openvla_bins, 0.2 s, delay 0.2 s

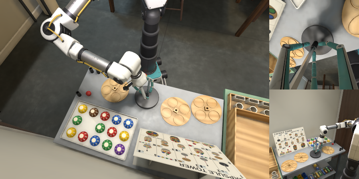R 72 26 887, 32 49 81, -11 -83 55, 37, tips 0 -25 200, 22 12 199, -22 13 199. Base. Camera 879, -1 -41 -91

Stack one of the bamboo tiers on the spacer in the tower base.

118 126 125 128 128 128 55 128 128 128 128 128 128 128 128 128 128 128 128
